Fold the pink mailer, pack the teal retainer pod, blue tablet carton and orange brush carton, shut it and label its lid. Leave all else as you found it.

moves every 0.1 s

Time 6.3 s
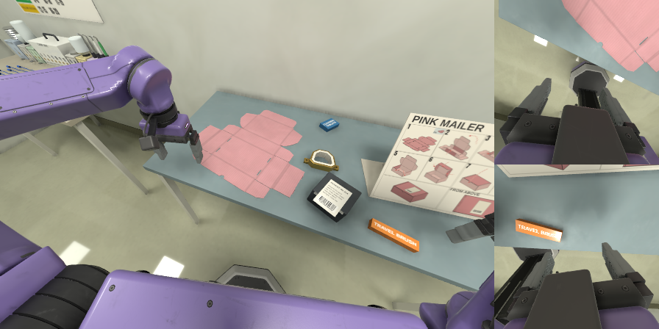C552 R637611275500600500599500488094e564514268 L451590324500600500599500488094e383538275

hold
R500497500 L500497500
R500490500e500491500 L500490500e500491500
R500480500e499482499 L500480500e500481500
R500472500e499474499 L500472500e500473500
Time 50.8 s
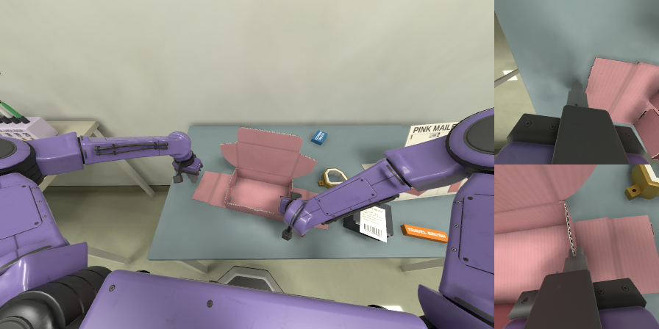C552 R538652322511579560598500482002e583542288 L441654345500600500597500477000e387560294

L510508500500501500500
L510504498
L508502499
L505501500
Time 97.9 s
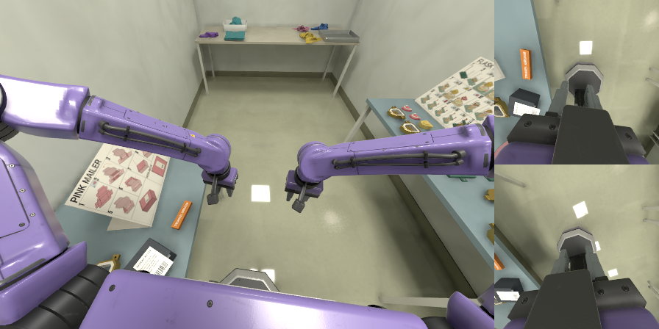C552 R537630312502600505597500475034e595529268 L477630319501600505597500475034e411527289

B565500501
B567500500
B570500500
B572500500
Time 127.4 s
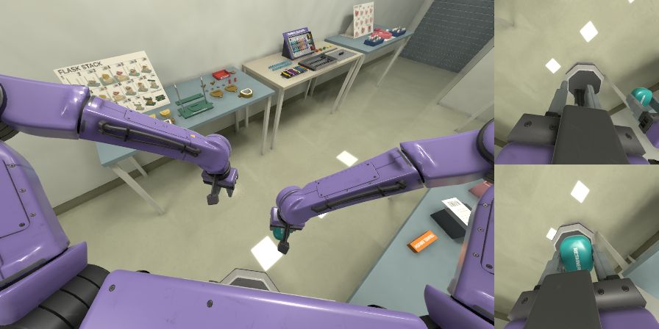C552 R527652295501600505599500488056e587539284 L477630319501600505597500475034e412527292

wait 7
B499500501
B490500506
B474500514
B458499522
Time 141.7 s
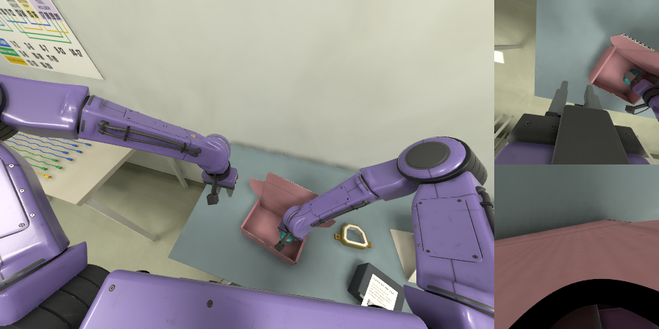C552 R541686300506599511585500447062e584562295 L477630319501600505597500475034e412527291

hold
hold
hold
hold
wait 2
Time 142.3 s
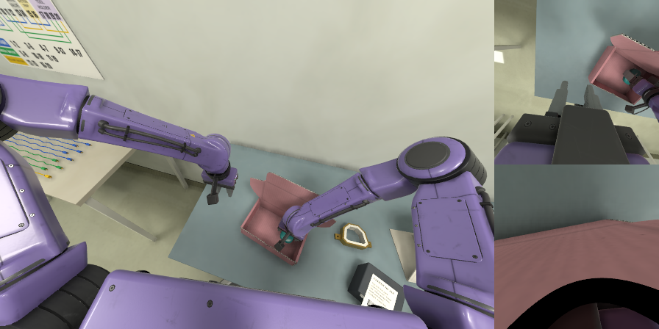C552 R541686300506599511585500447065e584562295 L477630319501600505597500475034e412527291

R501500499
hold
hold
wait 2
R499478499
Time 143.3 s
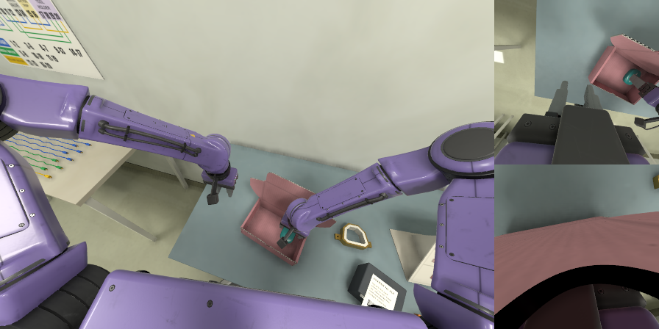C552 R541670299505599509585500448065e588548289 L477630319501600505597500475034e412527291

R538472468492500504495
R553492460493500504500e555491453
R559505457495500503495e555501451
R558516457e551511454
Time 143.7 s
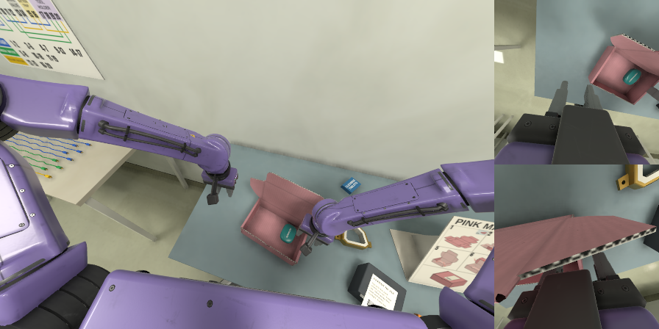C552 R555664288500600502585501448056e604542274 L477630319501600505597500475034e412527291

R557524458498500500495e544516457
R558527463
R561524471499500499495
R562514491
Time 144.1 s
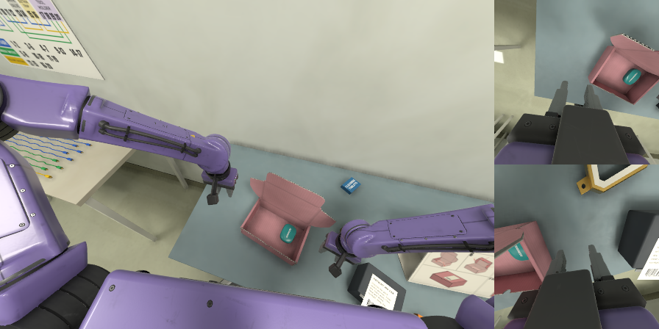C552 R573672277499600500585501448046e618547260 L477630319501600505597500475034e412527292

R560504513500500499494
R554494536501501498500
R546489553502503497505e481480514
R540489564504507496500e487491513
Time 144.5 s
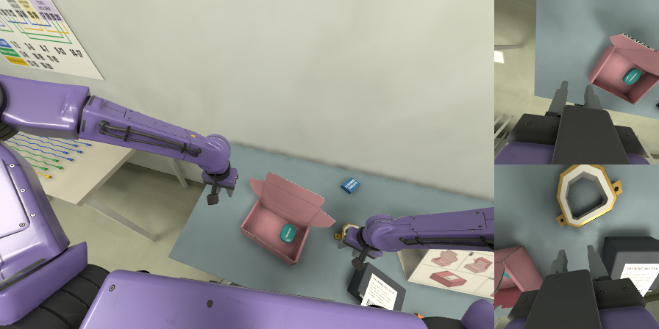C552 R591672284501600501585500447045e614540259 L477630319501600505597500475034e412527292

R536490568505510496514e494502511
R536493568506512495500e498509512
R535494568506513495512e499513515
R534496568506512495500e498517519
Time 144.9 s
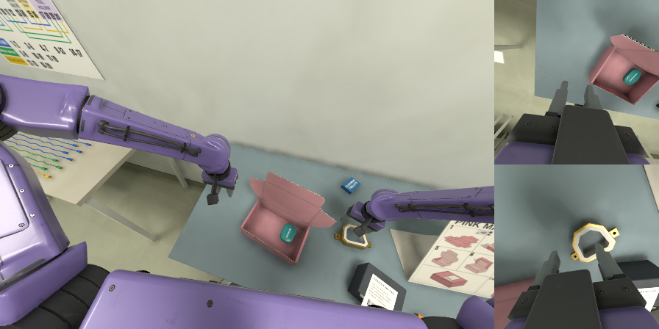C552 R603669306506600506578499437071e613542262 L477630319501600505597500475034e412527292

R533497569506511495500e496520522
R533499569506510495500e494523525
R533499569506510494505e492525527
R533500568506510494500
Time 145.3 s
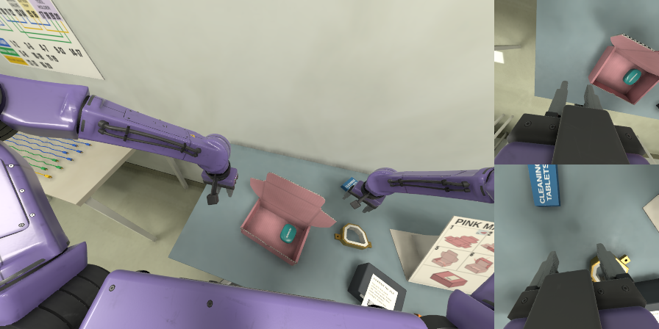C552 R614668329512599511569499428076e612549270 L477630319501600505597500475034e412527291

R533500568506510494505
R533500569506510494500
R531500566505509494500
R522500547504506496500
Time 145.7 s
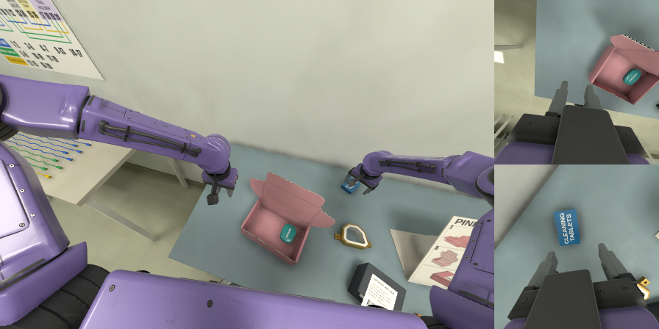C552 R625668351520597514561499421081e606560280 L477630319501600505597500475034e412527291

R512500526
hold
hold
hold
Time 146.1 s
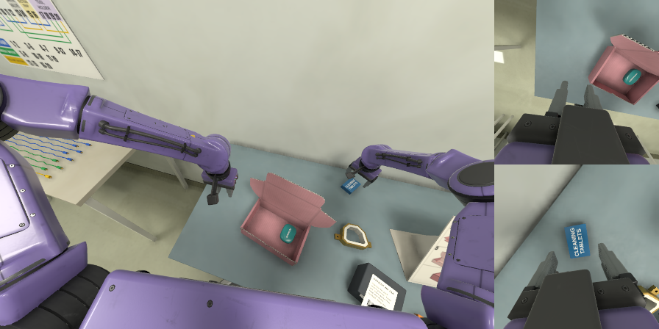C552 R628668358522596516559500419081e604564283 L477630319501600505597500475034e412527291

hold
R503517502
R506532503e498531506
R509546504
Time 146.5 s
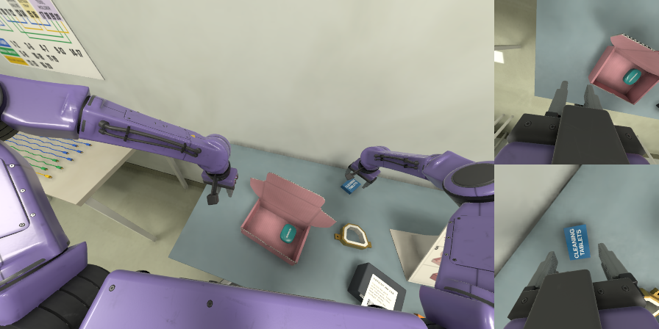C552 R629672358522596516559500419081e604568284 L477630319501600505597500475034e412527292

R510548505
R508539504
R505526503
R502513502
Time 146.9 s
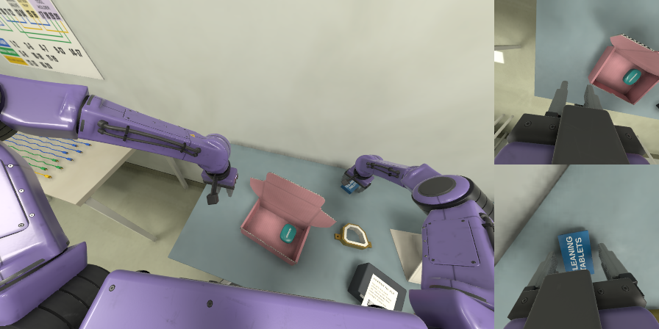C552 R631685359522596516559500419081e601581286 L477630319501600505597500475034e412527291

R500505500
hold
R500500500500500500495
hold
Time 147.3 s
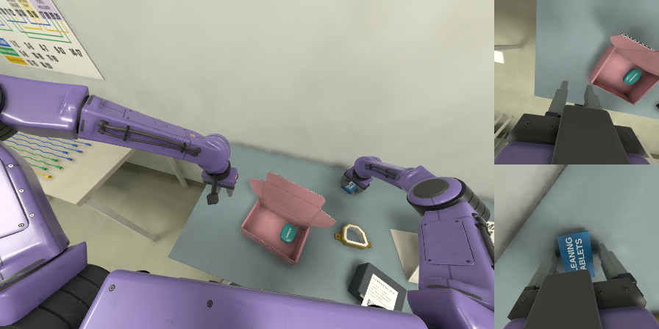C552 R631687359522596516559500419076e601583287 L477630319501600505597500475034e412527291

R500500500500500500495
hold
R500500499500500500495
hold
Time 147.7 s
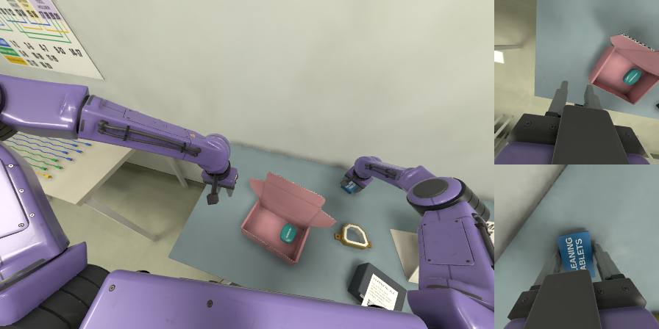C552 R631687359522596516559500419066e601583287 L477630319501600505597500475034e412527291

R500500500500500500495
hold
R500500500500500500495
hold
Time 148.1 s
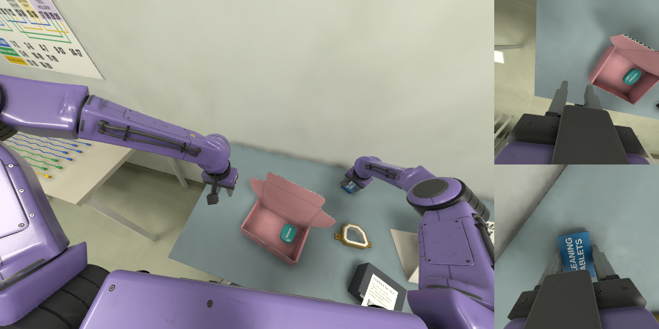C552 R631687359522596516559500419056e600583286 L477630319501600505597500475034e412527291

R500499500500500500495
hold
R500498500
R499491499
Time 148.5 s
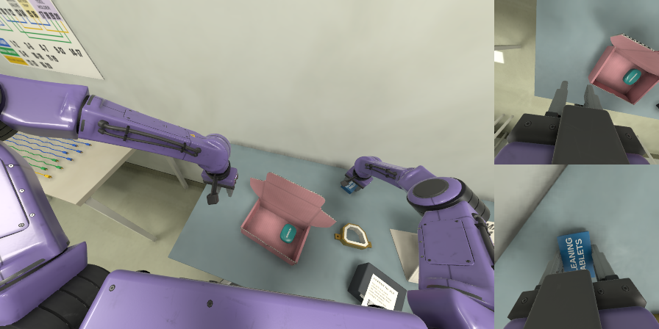C552 R631686359522596516559500419054e600583286 L477630319501600505597500475034e412527291

R497480498500500500495
R495463497
R493453492
R486459475498497502500e519448480
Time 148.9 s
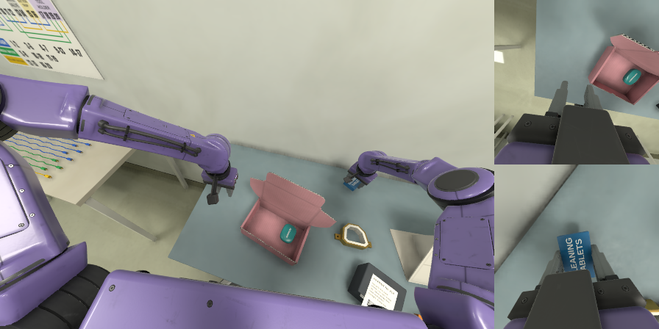C552 R630675358522596517559500419054e603573285 L477630319501600505597500475034e412527291

R480474454496494504500
R474487438494491506500
R471493431493490507500
R470494429493490507500e522468462
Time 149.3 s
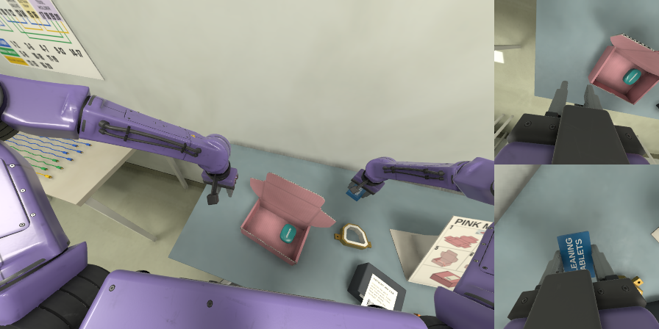C552 R622670340515598513566500425054e610557276 L477630319501600505597500475034e412527292

R470494429492490507500e521474461
R470494429492490507500e520478459
R470495430492490507500e517480460
R469496430493488507500
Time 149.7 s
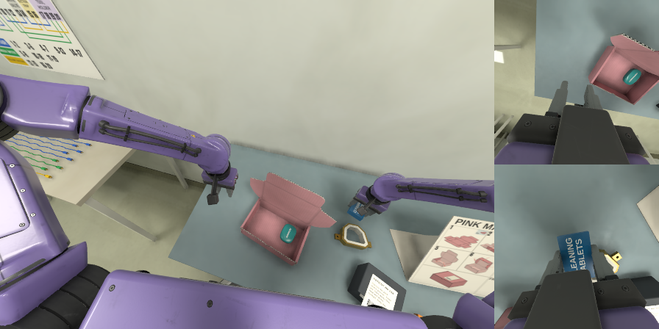C552 R613668317507600507574499433054e616549263 L477630319501600505597500475034e412527291

R467496431493487507500
R465497431493484507500e508486468
R463499433493483506500e504487474
R461504435494483504500e500488485
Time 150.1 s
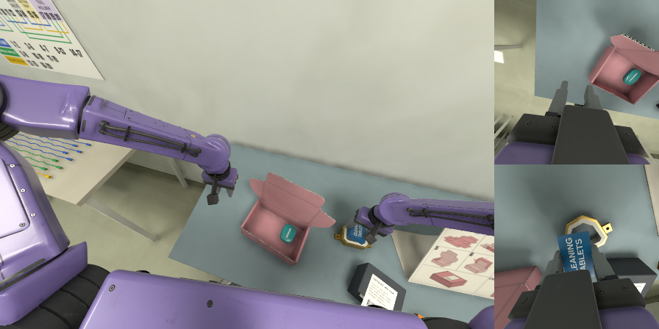C552 R601668295499600501585501447054e619543252 L477630319501600505597500475034e412527292

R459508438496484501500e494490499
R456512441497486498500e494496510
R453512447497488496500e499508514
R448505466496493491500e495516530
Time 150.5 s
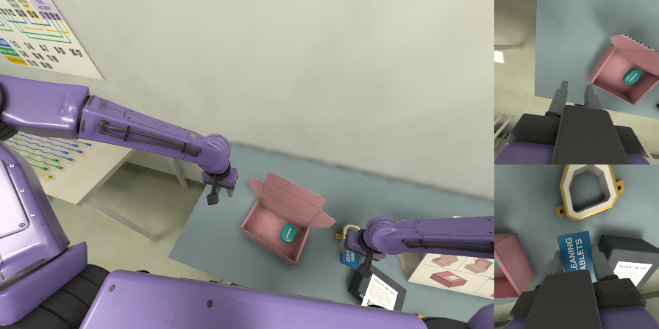C552 R587671276502600497592497461054e618542253 L477630319501600505597500475034e412527291

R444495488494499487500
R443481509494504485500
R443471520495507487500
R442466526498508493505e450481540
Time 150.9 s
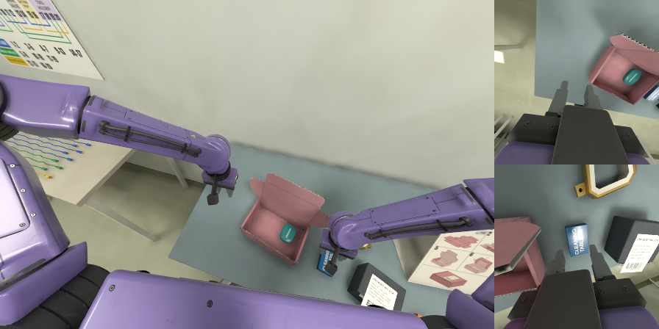C552 R569665278518598491589480459049e608543270 L477630319501600505597500475034e412527291

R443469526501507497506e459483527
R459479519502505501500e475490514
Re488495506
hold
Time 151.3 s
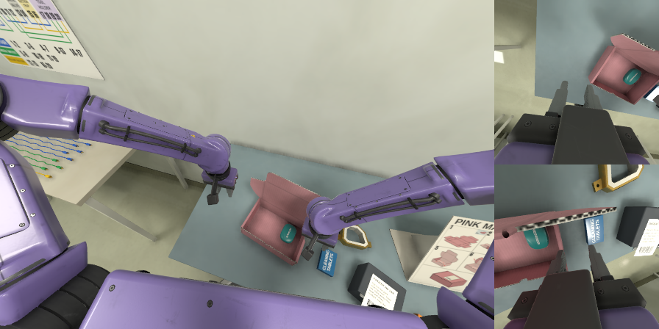C552 R557659284518598491586480454045e597539278 L477630319501600505597500475034e412527292

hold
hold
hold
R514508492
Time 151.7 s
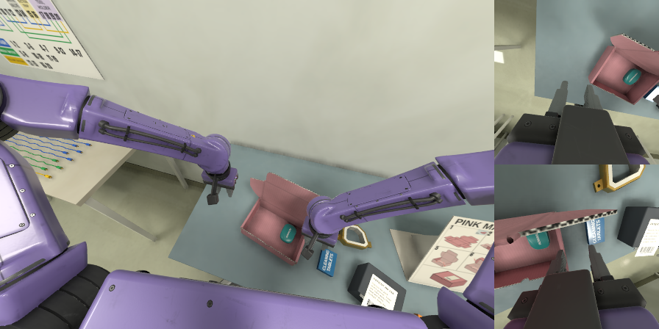C552 R557659284517598491586480454045e597538277 L477630319501600505597500475034e412527291

R528517485499500501523e522511489
R539527479501500504500
R539532478503500506530
R535537479507500509500e545530468
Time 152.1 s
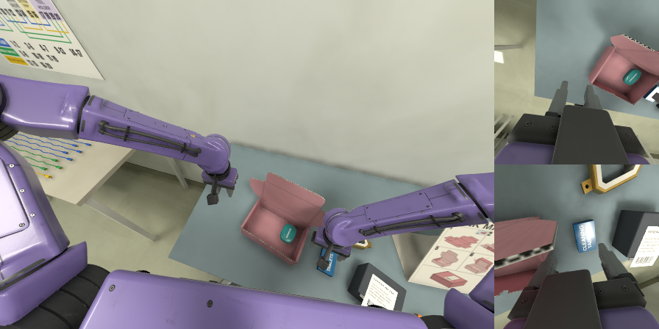C552 R568667278513599493587485453081e606543272 L477630319501600505597500475034e412527291

R528541481511500509500e547540463
R518547487514500507500e545554465
R510549491515500503500
R505540496512500501500
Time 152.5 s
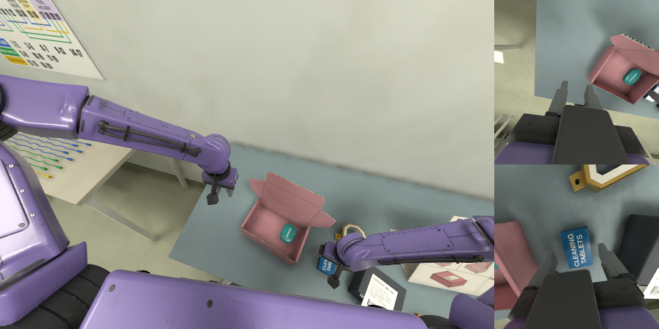C552 R574682274506600506588498452081e620558262 L477630319501600505597500475034e412527292

R502527499
hold
hold
hold
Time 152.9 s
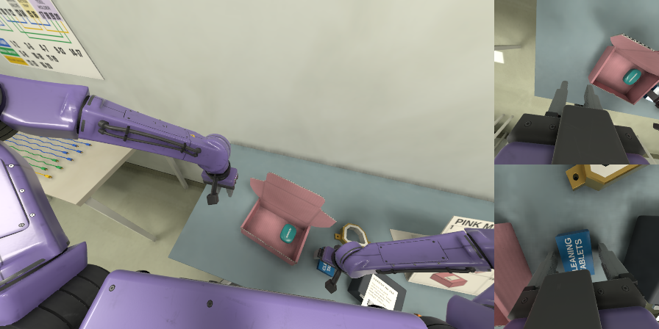C552 R574687274506599511588500452081e623567260 L477630319501600505597500475034e412527291

R500500500500500500495
hold
R500501500500500500495
hold
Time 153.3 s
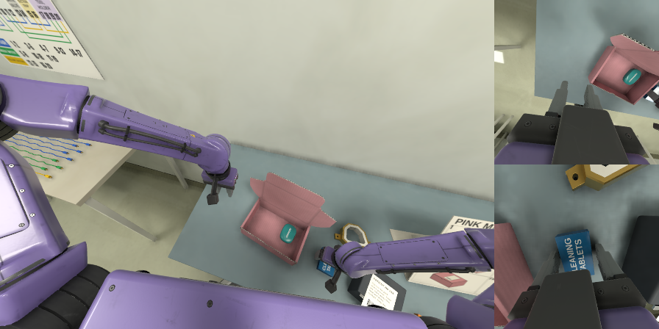C552 R574687274506599511588500452071e623567260 L477630319501600505597500475034e412527291

R500500500500500500495
hold
R500499500500500500495
hold
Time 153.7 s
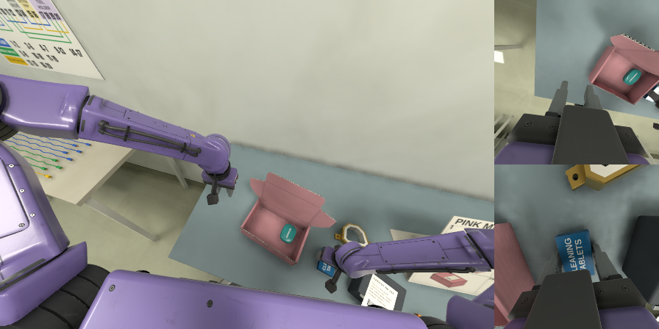C552 R574687274506599511588500452061e623567260 L477630319501600505597500475034e412527291

R500500500500500500495
hold
R500500500500500500495
hold
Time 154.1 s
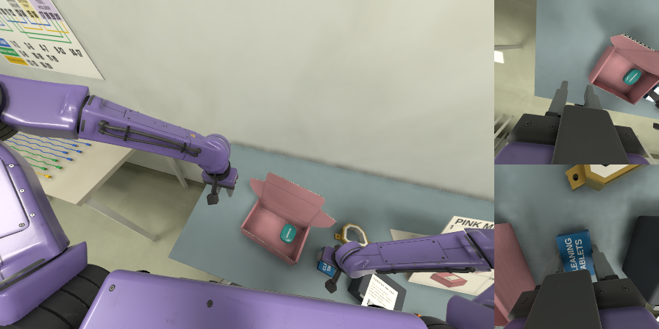C552 R574687274506599511588500452054e623567260 L477630319501600505597500475034e412527291

R500498500
R500491500498500501500
R499480501496500501495
R494463505490501497500
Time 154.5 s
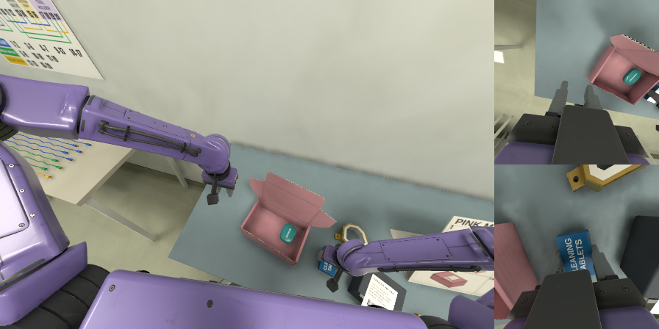C552 R574684274505600509588500452054e623564260 L477630319501600505597500475034e412527291

R488450509485501493500
R477445516484502489500
R466448521487502489500
R454457526493502492500
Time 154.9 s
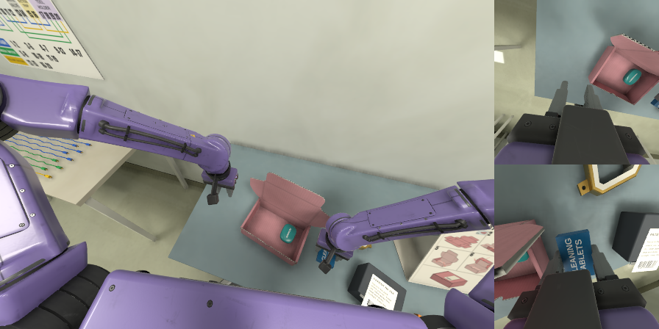C552 R567667279515599493586483452054e609546271 L477630319501600505597500475034e412527291

R447467529499502497500e453477529
R442477532504502501500e461490525
R440486536507501504500e464498524
R439493539507501505500e463504525
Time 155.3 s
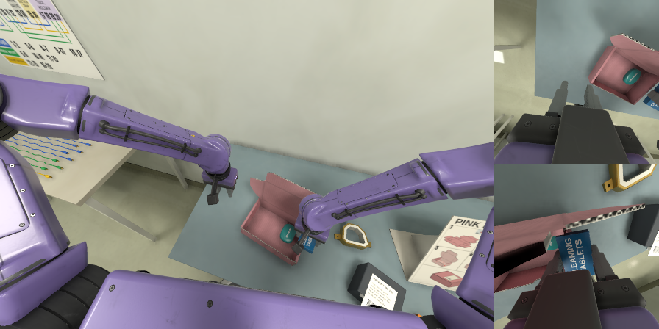C552 R549659290516599496585485450054e594540281 L477630319501600505597500475034e412527292

R438498541508500506500e462508525
R437501542508501506500e461511525
R438502542508500506500e461511522
R438502542508501505500e460513521
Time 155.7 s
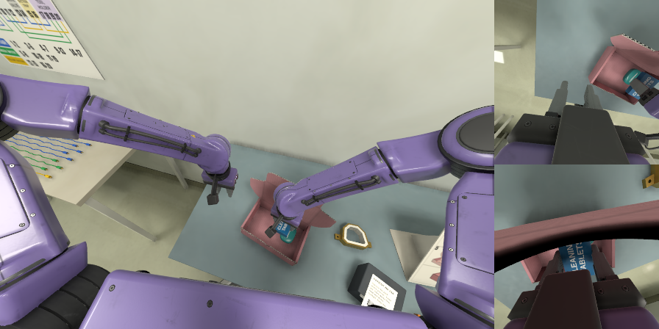C552 R530660303510599504585493448054e581542289 L477630319501600505597500475034e412527291

R442501539508500505500e462514517
R457501528
R475500516504500503500
hold
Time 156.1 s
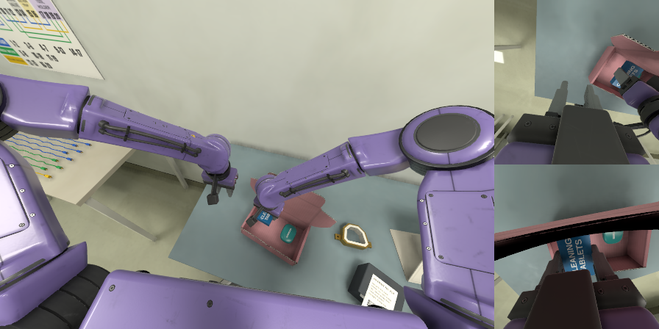C552 R517660312507599510585499448054e571546293 L477630319501600505597500475034e413527291

hold
hold
hold
R502516503
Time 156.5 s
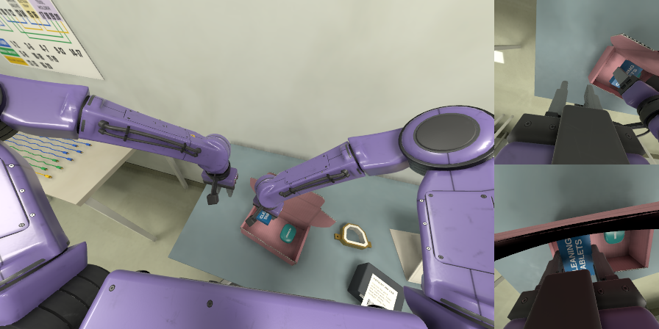C552 R516660312506599511585500448054e571546293 L477630319501600505597500475034e412527291

R503532505e494522510
R504546505e490531513
R503549504e489536513
R502550502e487538512
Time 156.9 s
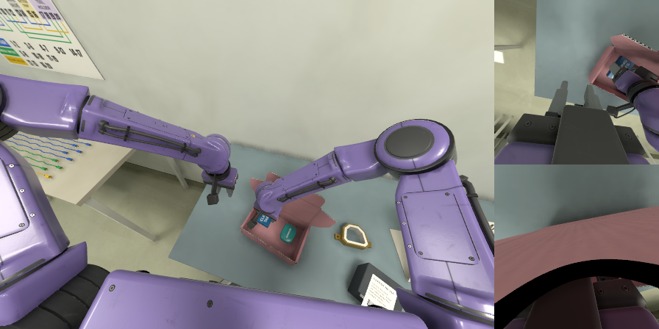C552 R517674314506599510585500448054e568554297 L477630319501600505597500475034e412527291

R500548500e487537510
R500537499
R500525499
R500512500
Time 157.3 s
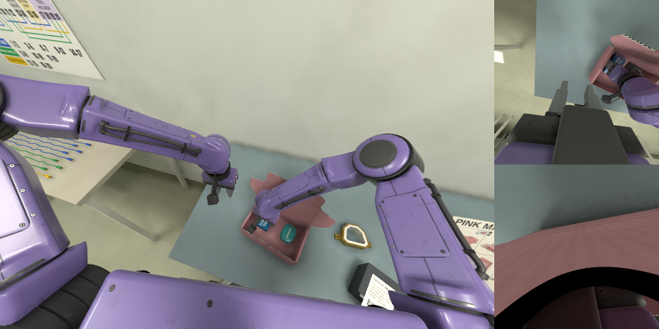C552 R517686314506599511585500448054e565564299 L477630319501600505597500475034e412527291

R500505500500500500510
R500501500500500500508
hold
hold
R500497500
